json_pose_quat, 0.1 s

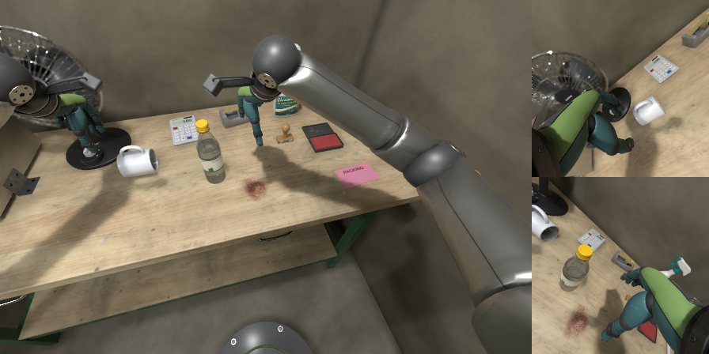R 574 0 212, 0 0 -100, 95 30 0, 96, tips 15 -12 123, 21 106 124, 4 106 125, -13 107 122, -28 104 102. L 556 371 216, 0 7 -100, -97 -24 -2, 56, tips 15 -11 124, 24 -81 126, 6 -83 125, -10 -40 67, -21 -39 60. Camera 126 -5 566, 63 -4 -78, -7 -100 0
{"right": {"position": [0.574, 0.000, 0.212], "rotation": [0.000, 0.590, 0.807, 0.000], "gripper": 0.096, "thumb": [0.015, -0.012, 0.123], "index": [0.021, 0.106, 0.124], "middle": [0.004, 0.106, 0.125], "ring": [-0.013, 0.107, 0.122], "little": [-0.028, 0.104, 0.102]}, "left": {"position": [0.556, 0.371, 0.216], "rotation": [0.027, -0.788, 0.614, 0.022], "gripper": 0.056, "thumb": [0.015, -0.011, 0.124], "index": [0.024, -0.081, 0.126], "middle": [0.006, -0.083, 0.125], "ring": [-0.010, -0.040, 0.067], "little": [-0.021, -0.039, 0.060]}}

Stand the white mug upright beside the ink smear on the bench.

{"left": {"position": [0.599, 0.365, 0.191], "rotation": [0.047, -0.777, 0.627, 0.029], "gripper": 0.037, "thumb": [0.015, -0.021, 0.124], "index": [0.024, -0.073, 0.126], "middle": [0.006, -0.072, 0.125], "ring": [-0.010, -0.040, 0.066]}}
